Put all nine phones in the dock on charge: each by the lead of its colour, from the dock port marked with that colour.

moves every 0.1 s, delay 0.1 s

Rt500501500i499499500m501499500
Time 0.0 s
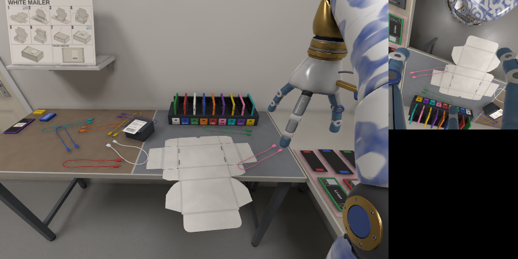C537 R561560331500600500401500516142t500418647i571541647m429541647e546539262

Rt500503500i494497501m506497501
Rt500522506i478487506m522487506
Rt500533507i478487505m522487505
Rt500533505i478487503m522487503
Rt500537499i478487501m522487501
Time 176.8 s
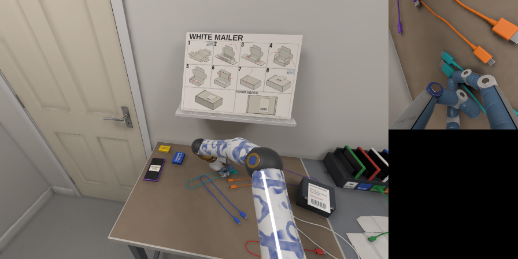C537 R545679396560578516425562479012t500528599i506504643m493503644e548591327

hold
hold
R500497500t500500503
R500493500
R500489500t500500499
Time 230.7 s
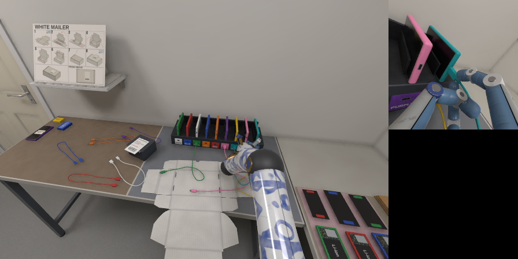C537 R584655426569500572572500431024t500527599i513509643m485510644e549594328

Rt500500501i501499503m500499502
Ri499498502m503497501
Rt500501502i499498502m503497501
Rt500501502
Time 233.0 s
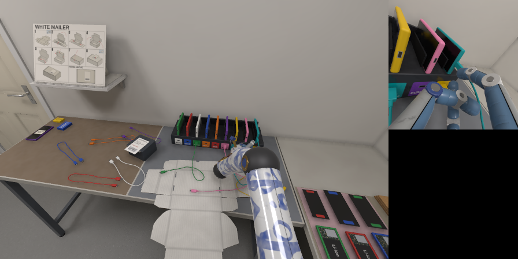C537 R574656422568503574574501432024t500529602i513508646m486508647e546590326

R501504507494494511500e508485493
R500505507491492514500e508480490
R497506505489490516500e509476487
R494506502488489519500e511473484
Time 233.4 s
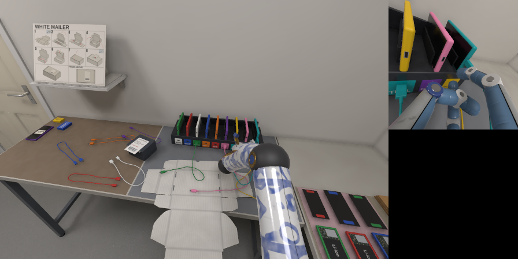C537 R573659425554528579581509442024t500529602i513508646m486508647e550582323

R490505497487488521500e512471482
R485503491486487522500e512470479
R480500484484486524500e511469476
R477497476483485524500e510469473
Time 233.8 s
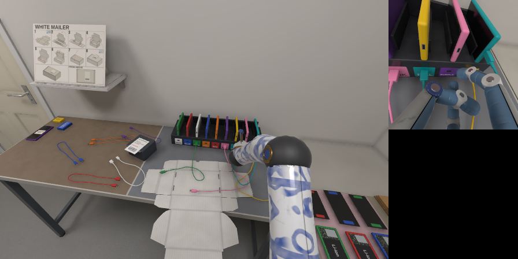C537 R567661421529555579585523452023t500529602i513508646m486508647e554570314

R474492468483485524500e509470471
R471488461483486524500e507472470
R470484455483486524500e504474470
R472482450483487522500e502477471
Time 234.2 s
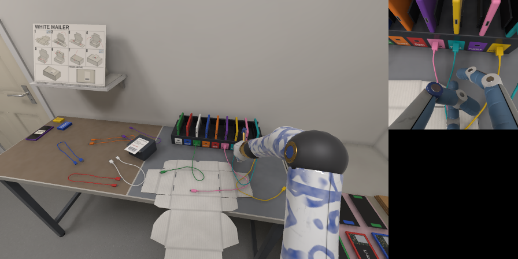C537 R554657404492576564582542461024t500529602i513508646m486508647e557558301

R472477450484487521500e501479473
R474476450485488519500
R477476452486489517500
R481478456487490514500
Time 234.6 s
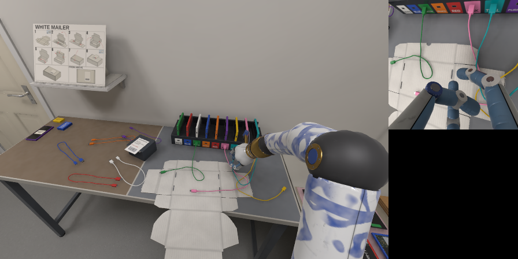C537 R542648383461581544575556464023t500529602i513508646m486508647e558549290

R485480463489492511500
R489484471492494509500
R492489480494495507500
R496494490
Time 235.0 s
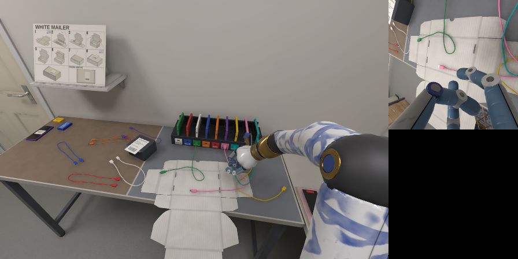C537 R536641369447579530570561464024t500529602i513508646m486508647e557546284

R499498497
hold
hold
hold
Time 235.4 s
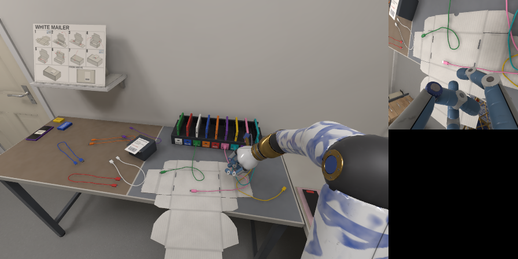C537 R536640368446579529570561464023t500529602i513508646m486508647e557546283

B499501500
B495506500
B488513500
B481520500
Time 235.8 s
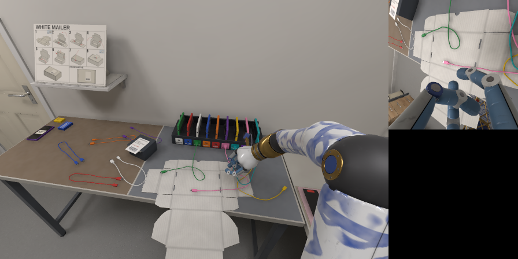C537 R536640368446579529570562464024t500529602i513508646m486508647e557546283

R499499499500500500500 B477525501
B475529501
B475529501
B477525500
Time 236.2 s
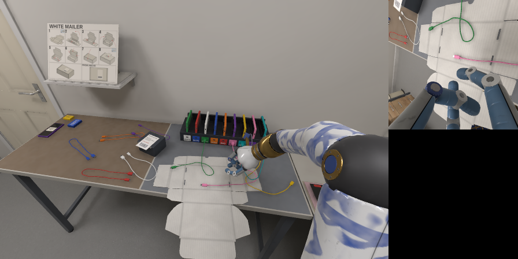C537 R536640368446579529570561464023t500529602i513508646m486508647e557546283

B481520500
B488513500
hold
B500504500
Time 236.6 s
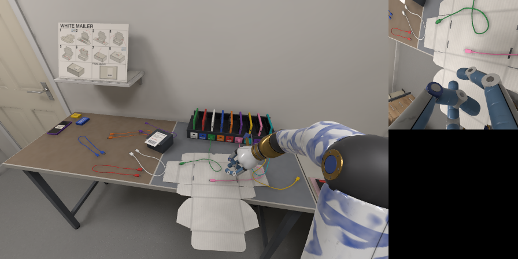C537 R536640369446579529570561464024t500529602i513508646m486508647e558546284

B501509500
B500517500
B501524500
B501530500
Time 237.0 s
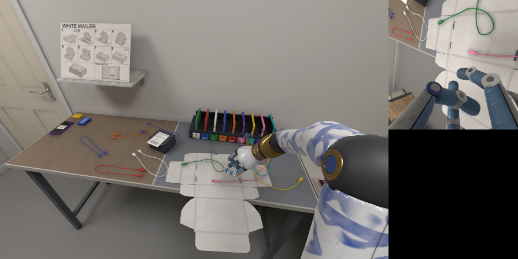C537 R536640369445579529570562464023t500529602i513508646m486508647e558546283

B501535500
B501540501
B502545501
B502549500
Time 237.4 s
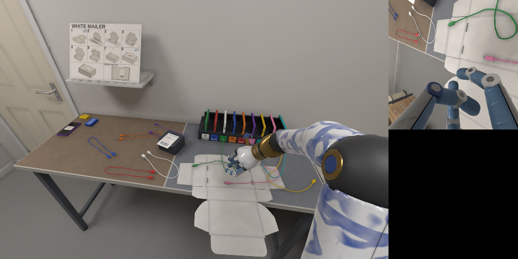C537 R536640369445579529570562464024t500529602i513508646m486508647e557546284

B502551500
B502555500
R499500500 B502556500
B502556500
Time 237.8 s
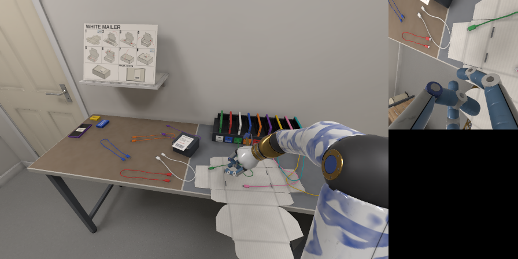C537 R536640368446579529570561464023t500529602i513508646m486508647e560546283

B503556500
B503555501
B502554501
B502551500
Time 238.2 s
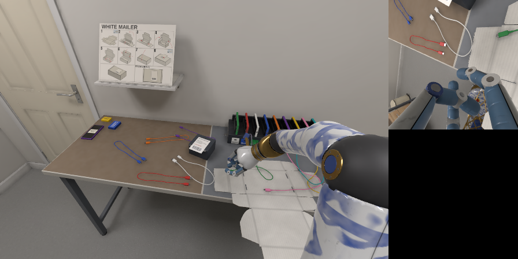C537 R536640368446579529570562464024t500529602i513508646m486508647e560546283

B502548500
B502543500
B501538500
B501533500
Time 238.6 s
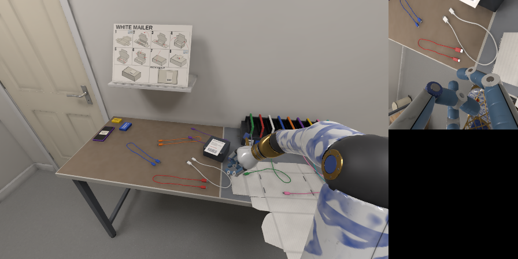C537 R536640368446579529570561464023t500529602i513508646m486508647e557546283

B501527500
B501521500
B501514500
B500507500
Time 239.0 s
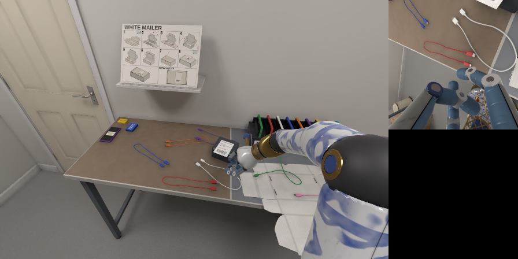C537 R536640368446579529570561464024t500529602i513508646m486508647e558546283

B501503500
B506503501
B514506501
B521509500
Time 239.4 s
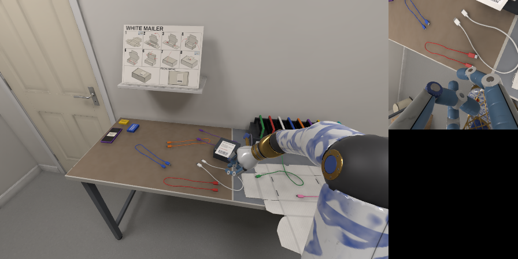C537 R536640369446579529570562464023t500529602i513508646m486508647e557546284

B527512500
B533514500
B538516500
B540517500
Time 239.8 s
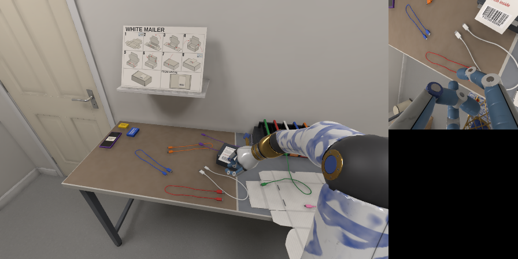C537 R536640368446579529570562464024t500529602i513508646m486508647e557546283

B542519500
B543519500
B544519500
B542518501
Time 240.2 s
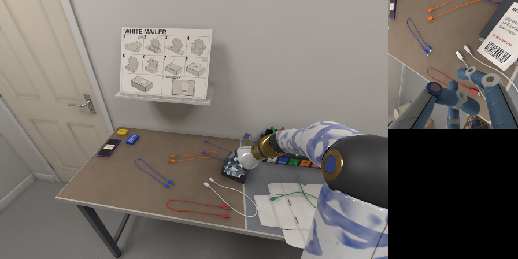C537 R536640368446579529570561464023t500529602i513508646m486508647e557546283

B539517501
B535515500
B530513500
B524511500
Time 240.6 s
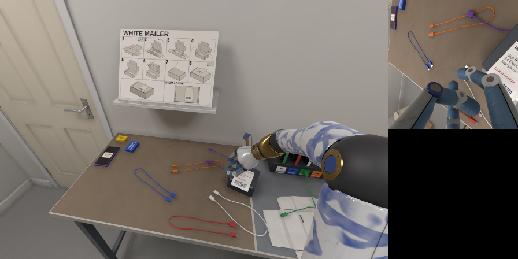C537 R536640368446579528570561464024t500529602i513508646m486508647e557546283

B518508500
B511504500
hold
hold
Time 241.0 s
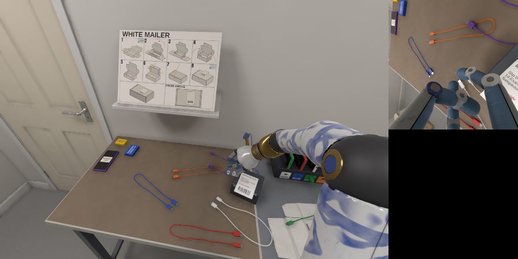C537 R536640368446579529570561464023t500529602i513508646m486508647e557546283

hold
hold
hold
R499500501501500500500
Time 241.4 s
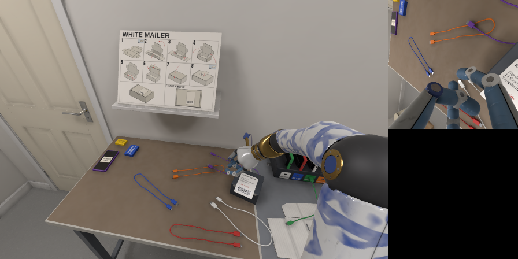C537 R536640368446579529570562464024t500529602i513508646m486508647e557546283

R496503507503499501500
R490507517507498501500
R484512527511497502500
R480516534515497502500e515515522
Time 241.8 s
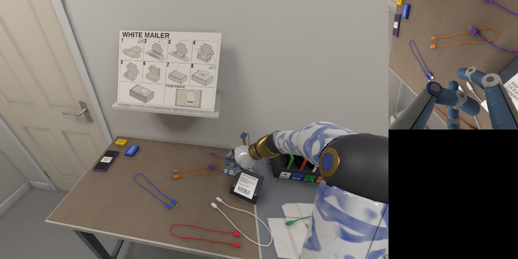C537 R532643375443575534570566472023t500529602i513507646m486508647e559549288

R478519539517498502500e521520525
R477521543519500501500e524526527
R478523544518503500500e527531528
R482526542516506498500e531537528
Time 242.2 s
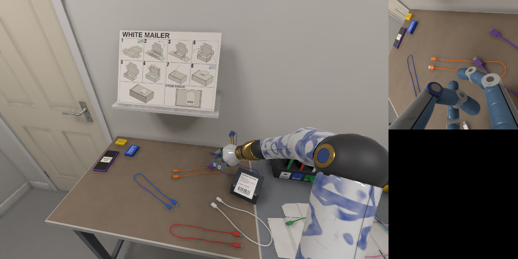C537 R521653396443562553569572491024t500529602i513507646m487508647e568560300

R488528538512508495500e536544527
R494530530505509494500e540551523
R500528522497510494500e543556518
R506523514491509494500e542560512
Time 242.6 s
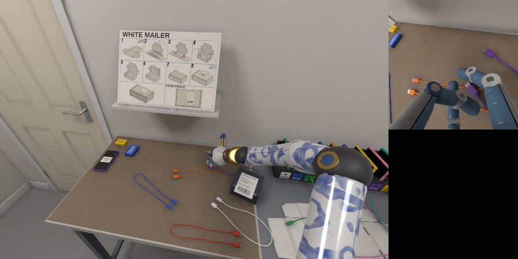C537 R518665407454563562573567487023t500529602i513507646m487508647e583580310

R513516506487506497500e537558506
R516511498485503499500e530553501
R519506492484500501500e526549497
R520502487485498504500e522547495
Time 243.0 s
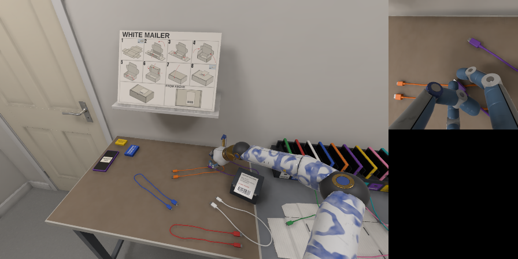C537 R525670406458576549574560470024t500529602i513507646m486508647e597603311

R519499484486496506500e518542493
R517497483488495506500e514536492
R515496485491495506500e510528493
R512497488494496505500e507521495
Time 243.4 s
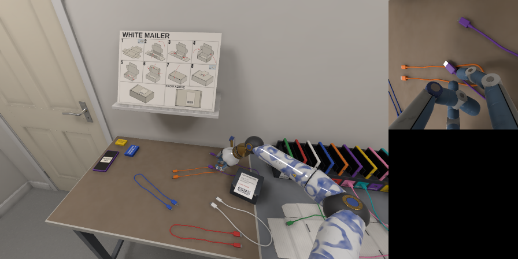C537 R532669399449579533571561464023t500529602i513507646m486508647e604619308

R506498492496497503500
R503499497
hold
hold
